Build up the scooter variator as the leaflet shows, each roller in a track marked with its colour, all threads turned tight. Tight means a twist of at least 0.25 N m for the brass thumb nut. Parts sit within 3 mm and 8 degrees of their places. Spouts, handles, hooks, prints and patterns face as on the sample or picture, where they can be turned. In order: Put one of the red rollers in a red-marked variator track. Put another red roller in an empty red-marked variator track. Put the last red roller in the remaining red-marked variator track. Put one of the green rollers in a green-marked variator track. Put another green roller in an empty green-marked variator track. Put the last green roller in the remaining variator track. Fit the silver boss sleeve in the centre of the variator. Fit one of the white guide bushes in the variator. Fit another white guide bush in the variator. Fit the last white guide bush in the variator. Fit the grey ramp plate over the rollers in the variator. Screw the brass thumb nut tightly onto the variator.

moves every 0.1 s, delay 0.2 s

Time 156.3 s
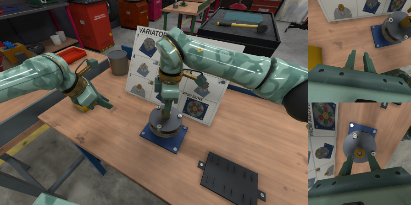C546 R513589328498600505498505400043e579544291 L460597334540586531561500420024e378559278

R509455478511500505500
R512467470510500504500
R512482471507500502500
R510492476503500501500
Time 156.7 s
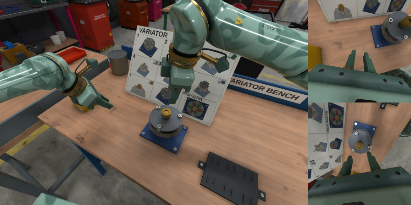C546 R517571320491597521497521402043e589537288 L460597334540586531561500420024e378558278

R506499486
hold
hold
R500500500500500500500
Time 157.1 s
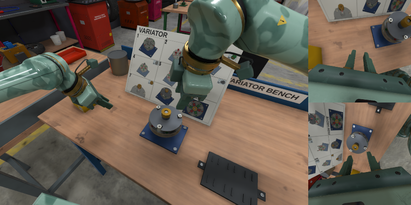C546 R520569314490597524496524403043e594536286 L460597334540586531561500420024e378558278

hold
hold
hold
hold
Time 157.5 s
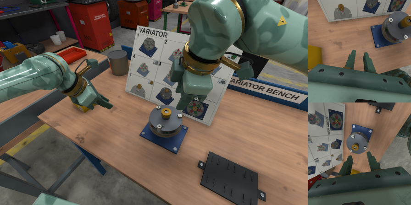C546 R520569314490597524496524403043e594537286 L460597334540586531561500420024e378558278

hold
hold
hold
hold
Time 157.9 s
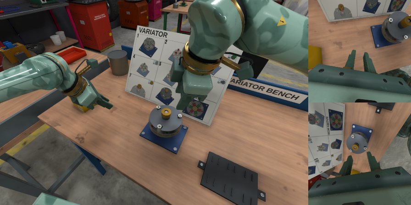C546 R520569314490597524496524403043e594537286 L460597334540586531561500420024e378558278

done
